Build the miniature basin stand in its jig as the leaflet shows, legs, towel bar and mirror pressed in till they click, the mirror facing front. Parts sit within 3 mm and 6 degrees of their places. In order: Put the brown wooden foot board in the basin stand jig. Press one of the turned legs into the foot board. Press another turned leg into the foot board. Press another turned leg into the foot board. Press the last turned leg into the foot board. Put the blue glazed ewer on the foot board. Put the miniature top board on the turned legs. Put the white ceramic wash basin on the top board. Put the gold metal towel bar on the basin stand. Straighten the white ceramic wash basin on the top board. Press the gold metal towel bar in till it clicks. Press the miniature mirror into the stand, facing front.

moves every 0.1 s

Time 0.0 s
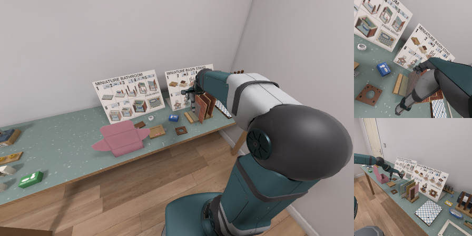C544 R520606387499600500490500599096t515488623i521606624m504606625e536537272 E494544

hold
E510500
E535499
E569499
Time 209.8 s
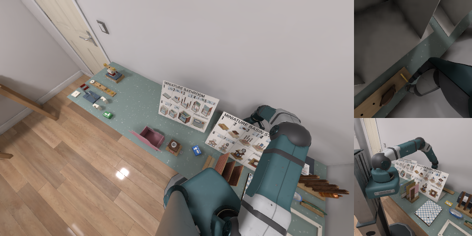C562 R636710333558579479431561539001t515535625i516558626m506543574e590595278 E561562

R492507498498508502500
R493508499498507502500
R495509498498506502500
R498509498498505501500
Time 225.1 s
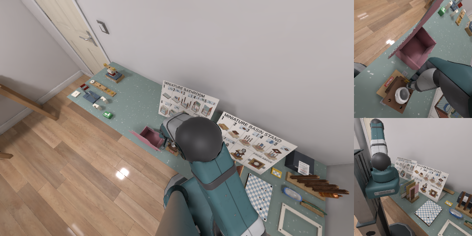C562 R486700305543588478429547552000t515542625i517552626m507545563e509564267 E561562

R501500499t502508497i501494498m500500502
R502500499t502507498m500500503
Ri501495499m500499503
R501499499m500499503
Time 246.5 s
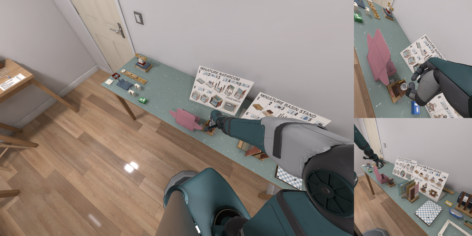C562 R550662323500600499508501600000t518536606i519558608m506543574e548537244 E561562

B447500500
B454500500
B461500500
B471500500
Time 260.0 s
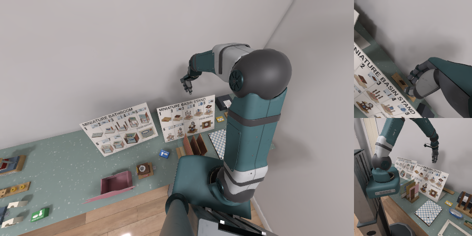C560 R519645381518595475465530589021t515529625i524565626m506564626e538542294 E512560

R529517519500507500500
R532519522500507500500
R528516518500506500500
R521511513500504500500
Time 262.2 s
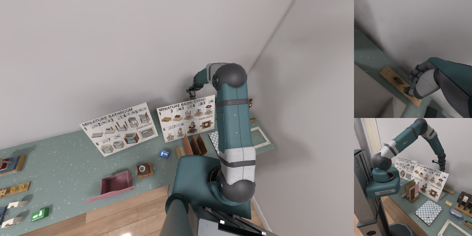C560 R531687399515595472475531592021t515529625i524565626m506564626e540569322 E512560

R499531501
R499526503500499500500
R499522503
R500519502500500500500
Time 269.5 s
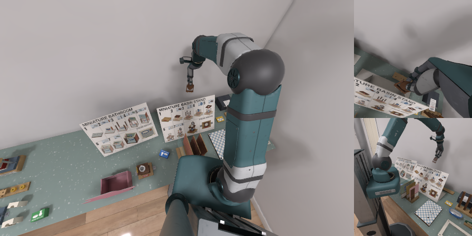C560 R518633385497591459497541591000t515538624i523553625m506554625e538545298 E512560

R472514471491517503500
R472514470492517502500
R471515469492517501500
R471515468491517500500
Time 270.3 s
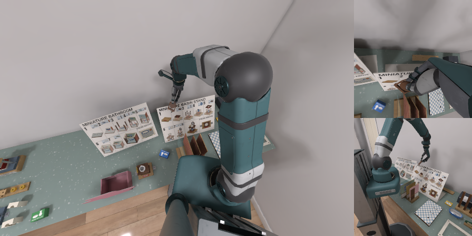C560 R494644360473580447536560572000t515538624i523553625m506554625e529543293 E512560

R467517464493517495500
R467516464493517494500
R466516463494516492500
R465517462495516491500
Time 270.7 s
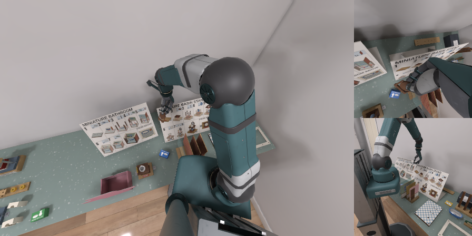C560 R477652342465577446559562551000t515538624i523553625m506554625e520545291 E512560

R465517462496516490500
R465517462497515489500
R464516463498514488500
R464516463499514487500
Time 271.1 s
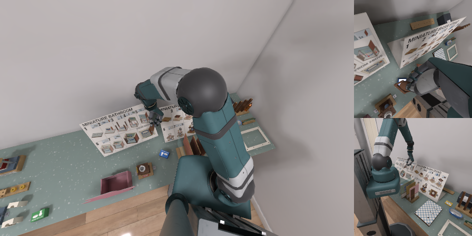C560 R461660326466580450578553533000t515538624i523553625m506554625e508549288 E512560

R465516463501513487500
R465517463503513487500
R466516463504513487500
R466516464505512486500
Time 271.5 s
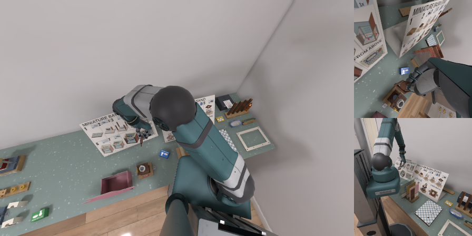C560 R445667310474587459592536518000t515538624i523553625m506554625e494557284 E512560

R466515465506511486500
R466515466507511487500
R467515467509511488500
R468514467510510488500
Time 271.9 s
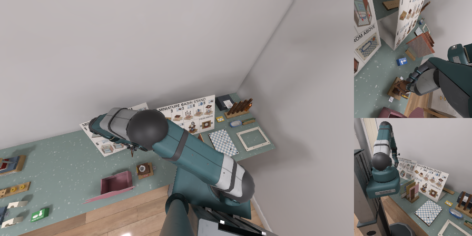C560 R431674295487595473599515505000t515538624i523553625m506554625e479570277 E512560

R469514469510510489500
R472513472510509490500
R479510479508507493500
R486507486506504496500t501515494i499492497
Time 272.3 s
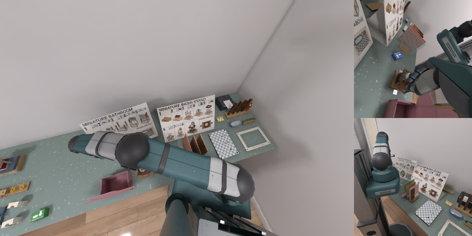C560 R419679283499599488600500493000t515538624i523553625m506554625e469586269 E512560

R494503494503502498500
R499501499
hold
hold
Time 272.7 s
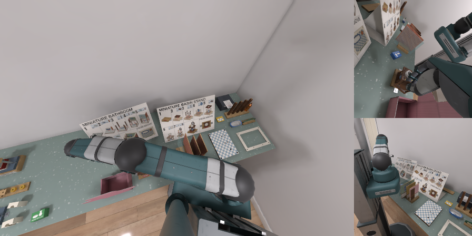C560 R418680281501600490600498491000t515538624i525553625m506554625e467590268 E512560

hold
hold
B499500498
B494500493
B487500484
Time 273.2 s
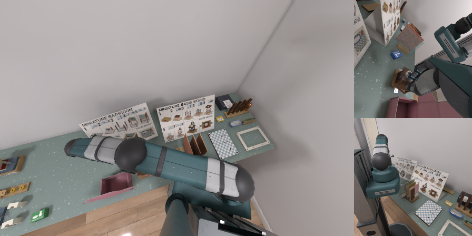C560 R418680281501599490600498491000t515538624i525553625m506554625e467589267 E512560

B479500475
B472501466
R500500500 B466501458
R500500501 B460502451
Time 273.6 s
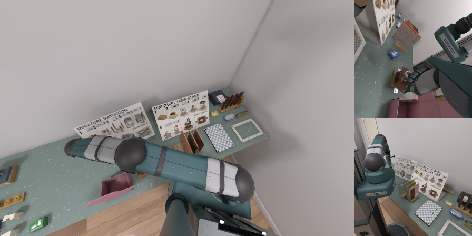C560 R418680281501599490600498491000t515538624i525553625m506554625e467589268 E512560

B454502444
B448503438
B443503432
R501500500 B439504427
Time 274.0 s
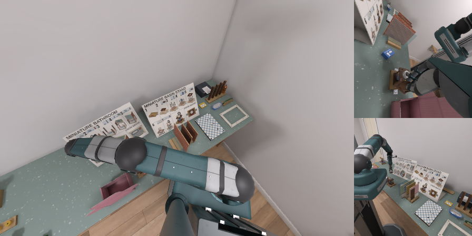C560 R417680281501599490600498491000t515538624i525553625m506554625e467590268 E512560

B437505423
B434505420
B431505419
B430505417
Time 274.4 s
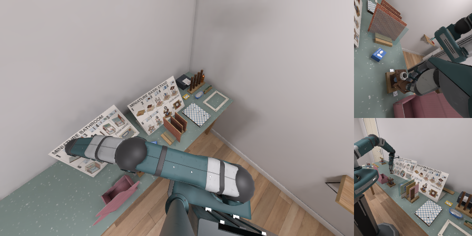C560 R418680281501599490600498491000t515538624i525553625m506554625e467589268 E512560

B430506416
R500500501 B430506416
B431506418
B432505420
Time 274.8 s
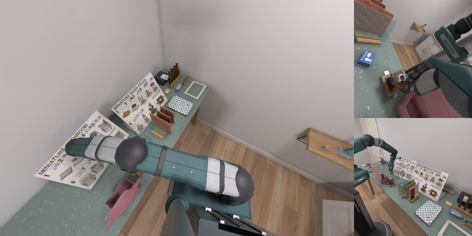C560 R418680282501599490600498491000t515538624i525553625m506554625e467589268 E512560

B434505423
Rt502515495i497491497 B438505426
B442505429
B447504437
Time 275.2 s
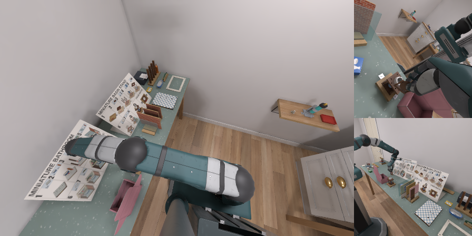C560 R418680282501599490600498491000t515538624i524553626m506554625e467589268 E512560

B451503444
B456503450
B462502455
R500500500 B469502464
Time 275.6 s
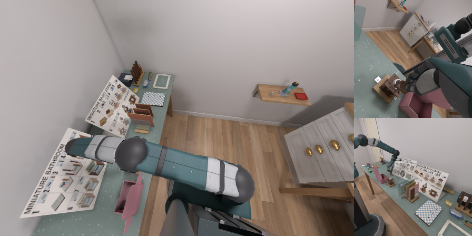C560 R418680282501599490600498491000t515538624i524553626m506554625e467589269 E512560

B476502472
B482501480
R500499500 B490501489
hold
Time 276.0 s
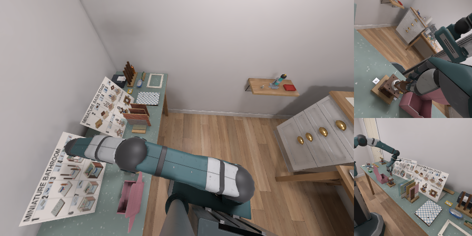C560 R418680282501599490600498491000t515538624i524553626m506554625e467589268 E512560

R500500500
hold
hold
hold
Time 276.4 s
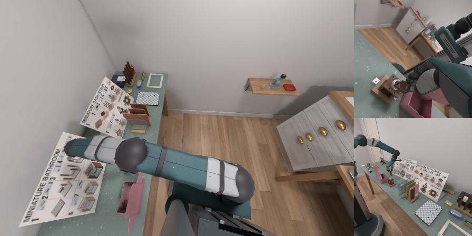C560 R418680281501599490600498491000t515538624i524553626m506554625e467589268 E512560

hold
hold
hold
hold
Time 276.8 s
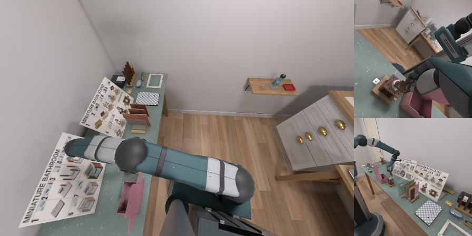C560 R418680281501599490600498491000t515538624i524553626m506554625e467589268 E512560

R498506502500500497500 B500500500
R496512504499501495500
R495515504499501494500
R496514503499501495500
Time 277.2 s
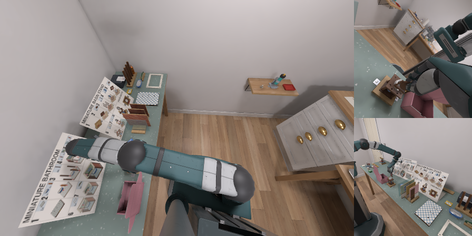C560 R417684282507599489599492490000t515538624i524553626m506554625e465599269 E512560

R498512502
R500510501
R500506500
hold
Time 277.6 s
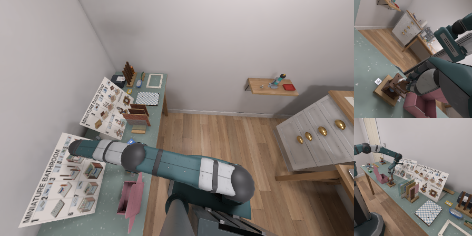C560 R416688283509599488599490490000t515538624i524553626m506554625e464606269 E512560

Rt503516494i497491496m500494497
hold
hold
R501500499
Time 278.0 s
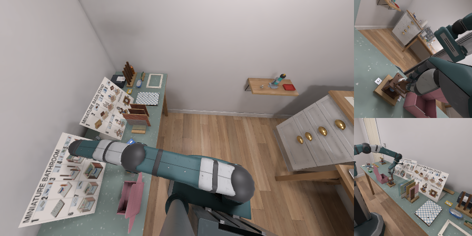C560 R416688283509599488599490490000t515538624i523553626m507554625e464606269 E512560

R500500498500499500500
R500500498
R500501499
R500502500500500500500
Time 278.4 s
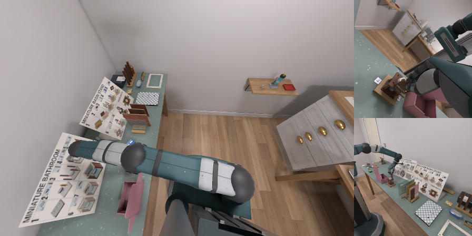C560 R416688282509599488599490491000t515538624i523553626m507554625e464606269 E512560

R500503501
R501503500
R501502500
hold
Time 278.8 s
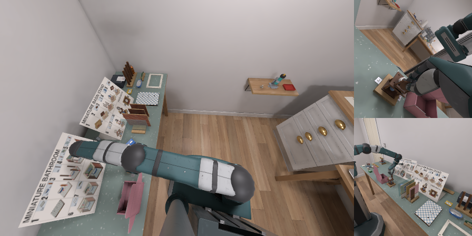C560 R416690282509599488599490491000t515538624i523553626m507554625e463607269 E512560

hold
hold
R500501500t502512496i499493497m499495498
Rt502510497i499494498m499496499
R501501499501500502500t502508497i499495498m499497499
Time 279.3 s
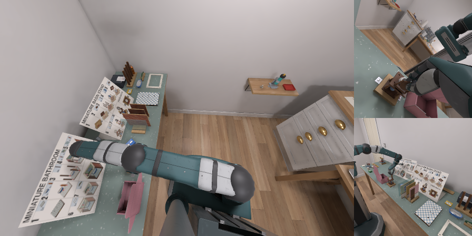C560 R416690282509599488599490491000t515538624i524553626m507554626e463608269 E512560

R503501498501500504500t502507498i499495498
R504500498501500505500t501506498m500497499
R503500498501500504500t501506498i499496499m500498499
Rt501505498
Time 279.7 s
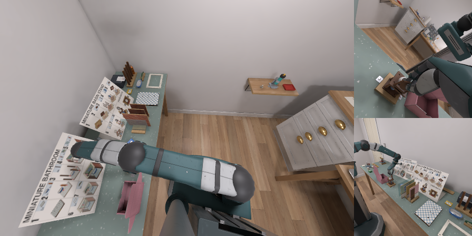C560 R417690281503599490599496491001t515538624i524553626m507554626e464599268 E512560

R501500499500500501500
Rt501505499
Ri500497499
Rt501505499
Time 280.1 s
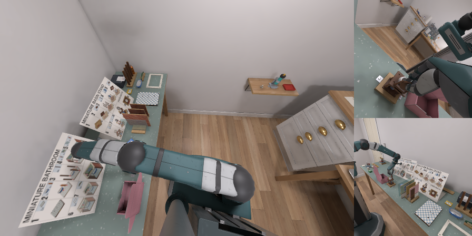C560 R417690281502599490600497491001t515537624i524553626m506554626e465598268 E512560

hold
Rt501508497i499496498m500497498
Rt502519493i497491496m499492496
R500501500t504530486i496485493m499487493
R499503500t505534482i495482491m498484491
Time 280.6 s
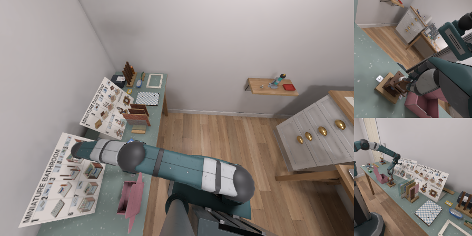C560 R417690281502599490600497491000t516539624i525552625m508553625e465598268 E512560

R499505500
R499507501
R499508501
R500508500
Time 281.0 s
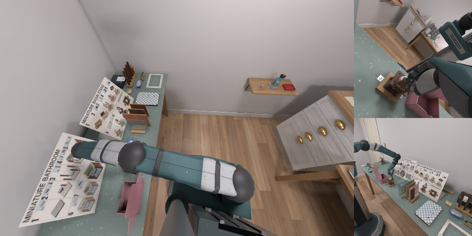C560 R416691282502599490600497491000t516539624i526552625m509553625e464600269 E512560

hold
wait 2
R501507500
R502508499
hold
